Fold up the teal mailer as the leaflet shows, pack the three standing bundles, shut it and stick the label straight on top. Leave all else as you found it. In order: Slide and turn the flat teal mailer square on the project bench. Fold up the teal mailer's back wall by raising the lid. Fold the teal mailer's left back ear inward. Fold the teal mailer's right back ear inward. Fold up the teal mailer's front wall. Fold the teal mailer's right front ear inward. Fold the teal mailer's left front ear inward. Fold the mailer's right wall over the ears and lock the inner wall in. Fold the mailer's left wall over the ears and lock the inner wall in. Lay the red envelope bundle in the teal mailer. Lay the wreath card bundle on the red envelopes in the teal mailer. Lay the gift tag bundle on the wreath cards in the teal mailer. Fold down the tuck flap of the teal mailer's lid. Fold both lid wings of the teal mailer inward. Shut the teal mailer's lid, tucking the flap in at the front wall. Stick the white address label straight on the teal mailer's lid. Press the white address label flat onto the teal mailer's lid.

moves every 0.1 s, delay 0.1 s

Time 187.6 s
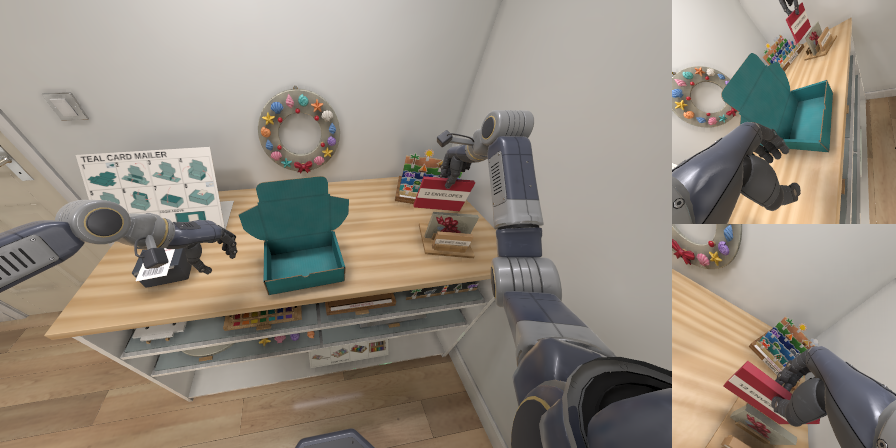C542 R580593399500600507505493600008t515531624i524555625m506554625r490542557l478541551e583592309 L430609338503600504436505423044t515483624i521424625m504424625r488423622l472421609e374548249

R455508473504496500500 L500500499500500500500
R456508473503496500500
R455508473503496501500
R455508474504496501500
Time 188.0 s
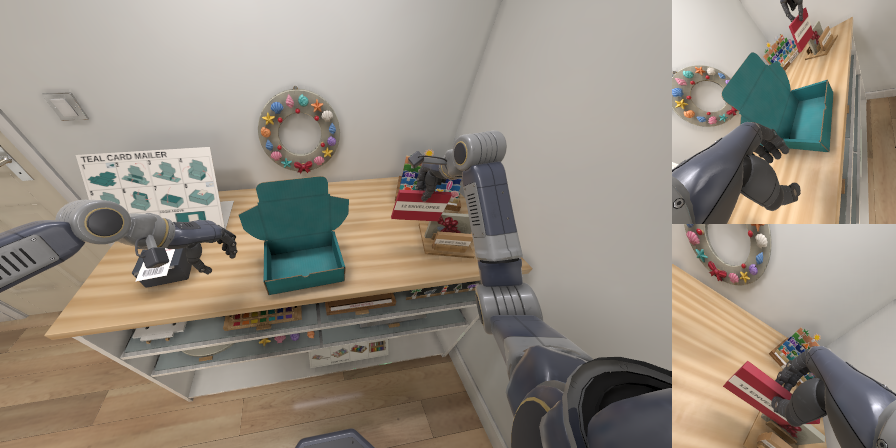C542 R557596386499599514499486599008t515531624i524555625m506554625r490542556l478541551e577606302 L430609338503600504437505423044t515483624i521424625m504424625r488423622l472421609e374548249

R454507475504495500500
R454506478505496500500
R453506481506496501500e486514492
R452507483507496501500e486513492
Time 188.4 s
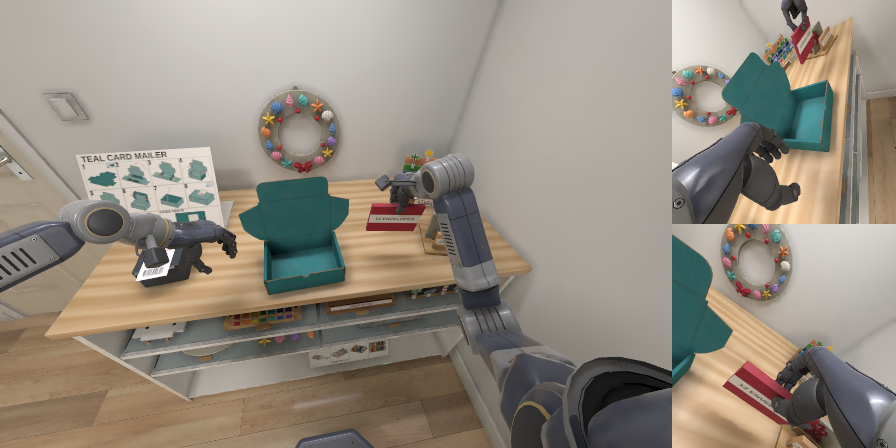C542 R539599377498598520493480598008t515531624i524555625m506554625r490542556l478541551e572613299 L430609338503600504437505423044t515483624i521424625m504424625r488423622l472421609e374548249

R452506486508497501500e484513493
R451506489509497502500e482512493
R450506490510497502500e482511493
R450505490511497501500e483509494
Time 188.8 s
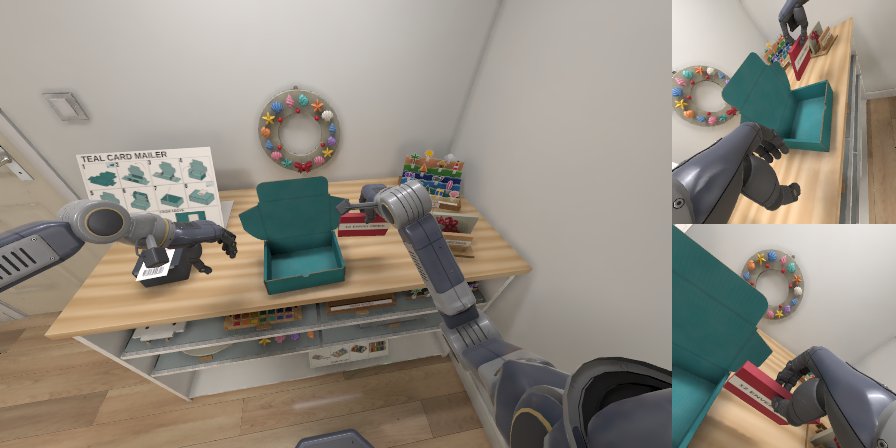C542 R518602372495595532489468594008t515531624i524555625m506554625r490542556l478541551e565618296 L430609338503600504437505423044t515483624i521424625m504424625r488423622l472421609e374548249

R450505491511497501500
R451506492510497502500
R451507491510497502500
R452508491511497502500
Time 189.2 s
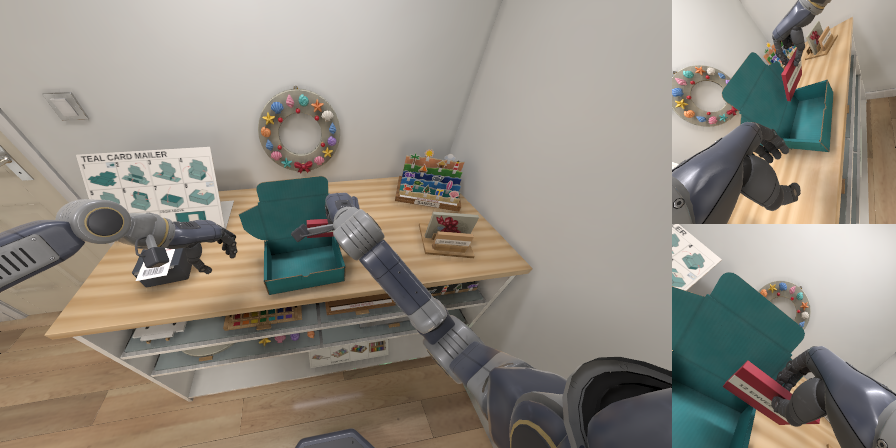C542 R495605369492588546486453587008t515531624i524555625m506554625r490542556l478541551e557622293 L430609338503600504437505423044t515483624i521424625m504424625r488423622l472421609e374548249

R456511492511497501500e487504496
R470520494510498501500e495508489
R485529495509499502500e502513479
R495533496508499502500
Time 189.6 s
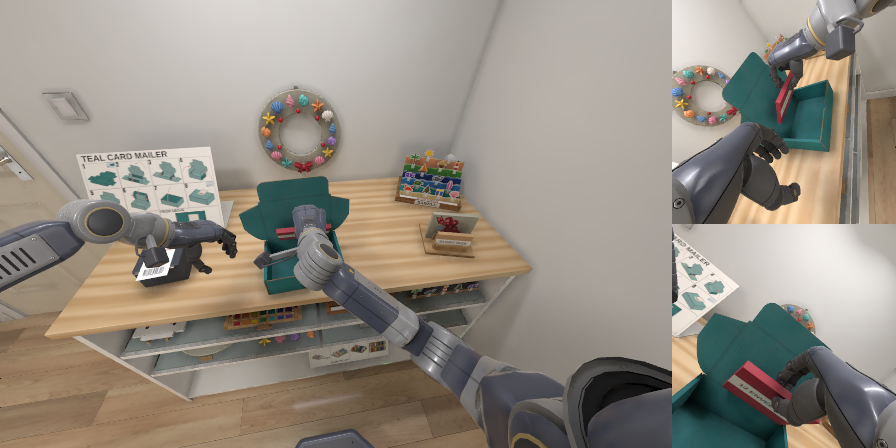C542 R476610366488580559483440578008t515531624i524555625m506554625r490542556l478541551e552624290 L431609338503600504437505423044t515483624i521424625m504424625r488423622l472421609e375548249

R501533498507500502500
R502531498506500502500
R502527498506500502500 L501499499
R502521499506500501500
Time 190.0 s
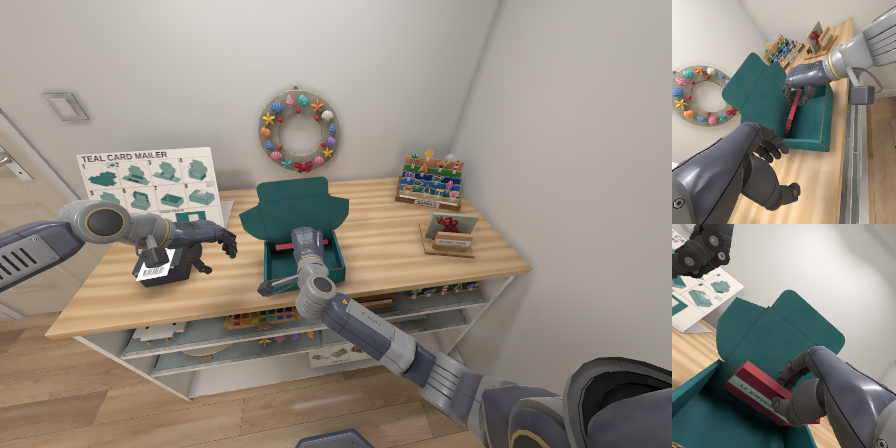C542 R474626365485572568485431570008t515531624i524555625m506554625r490542556l478541551e554632276 L430609338503600504437505423044t515483624i521424625m504424625r488423622l472421609e374548250

R501514499505500501500
R501507498503500501500
hold
hold
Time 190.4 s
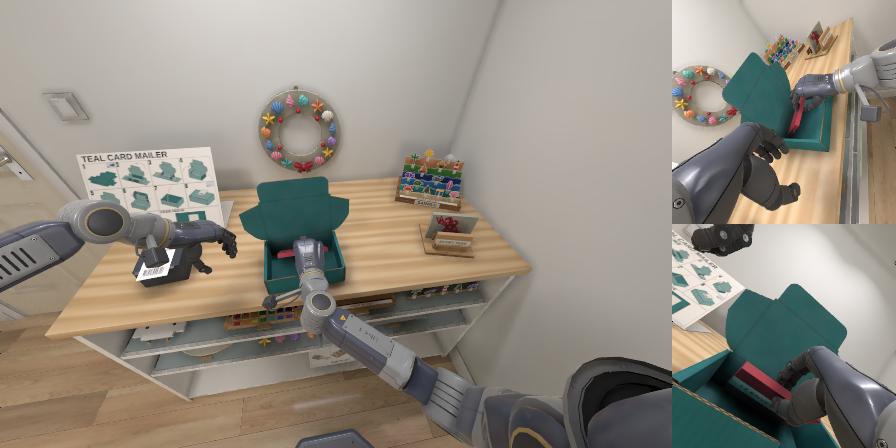C542 R474632365484568572486426566008t515531624i524554625m506554625r490542556l478541551e554633273 L430609338503600504437505423044t515483624i521424625m504424625r488423622l472421609e374548250

R501499500
Rt501513497i499494498m500493497
R501500500498500499500t500504499i500498499m500497499
R501500501496500499500t500499500i500501500m500501500
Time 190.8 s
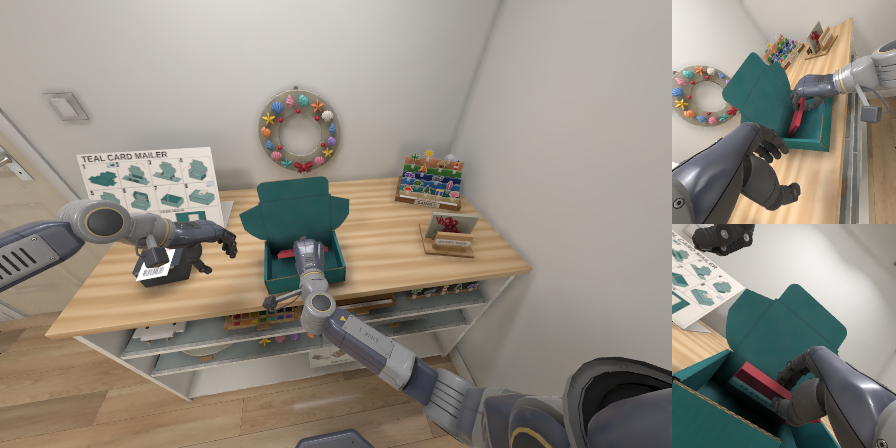C542 R474632366485568572486426566008t515531624i524554625m506554625r490542556l478541551e554633273 L430609338503600504437505423044t515483624i521424625m504424625r488423622l472421609e374548250

R501502499492500499500t500498500i500503500m499502500
R502506497488500498500t500498500i500504500m500504500
R502508497487500497500t500497500i500505500m500504500
R501508498487500497500t500489499i500514500m500515500r500500503l500500503
